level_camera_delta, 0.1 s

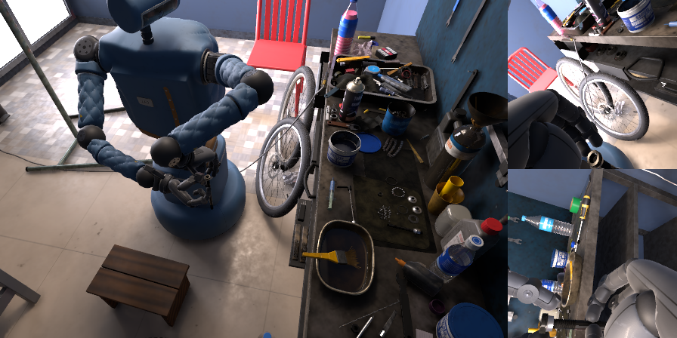R -135 792 594, 95 -22 23, 31 43 -85, 0, tips 17 36 108, 24 52 109, 6 45 63, -14 43 56. L -140 735 593, -1 100 0, -52 0 -86, 24, tips 16 -27 124, 25 -67 124, 6 -67 125, -13 -40 66. Camera 876, 0 76 65, 100 0 0

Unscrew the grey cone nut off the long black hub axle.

R499500500t506515494i499481482m500500500r500500500 L500500501500500500494t500495500i500504500m500505500r500500500
